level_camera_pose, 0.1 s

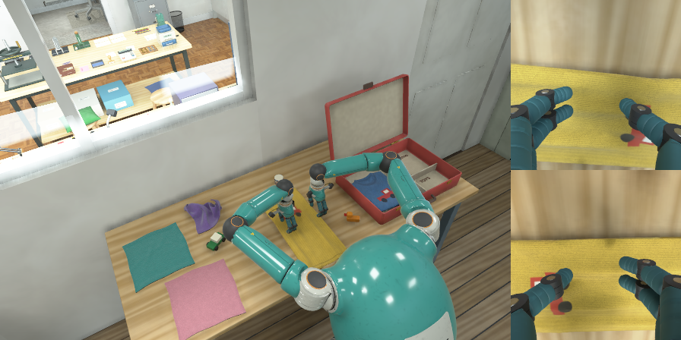R 173 1249 1087, 0 100 1, 47 1 -88, 52, tips 0 -35 145, 12 34 147, -12 34 146. L 30 1252 1008, 0 100 1, -47 -1 88, 52, tips 0 36 145, 12 -34 146, -12 -34 146. Base. Camera 1334, -6 67 74, 100 9 0
R543812522500600501547501412052t500500500i500500500m500500500 L507813502500600501453499588052t500500500i500500500m500500500 B500500500

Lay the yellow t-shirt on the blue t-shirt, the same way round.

R543819522500600501547501412052 L508820503500600501453499588052
